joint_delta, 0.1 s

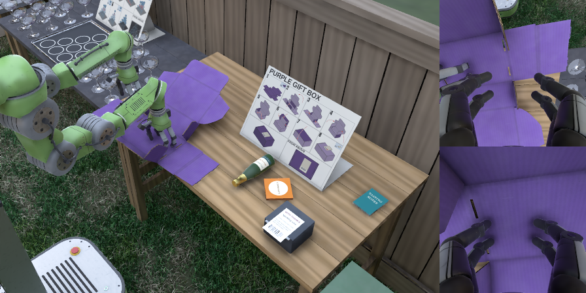R joints -16 9 54 27 35 -109 -39, 557 -57 796, 1 0 -100, 0 100 0, 69, tips 19 -43 145, 18 43 145, -18 43 145, -18 -42 145. L joints -7 3 70 32 48 -132 -41, 562 133 907, 2 -1 -100, 12 99 0, 71, tips 19 44 146, 18 -43 145, -18 -43 145, -18 43 146. Torso joints 708. Base. Camera -180 -1188 2033, 49 53 -69, 73 -68 0

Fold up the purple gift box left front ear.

R498508475496487522491516t500500500i500516501m500500500r500495502 L502532498455493507603499t500500500i500500499m500500500r500499499 T499 B500500500
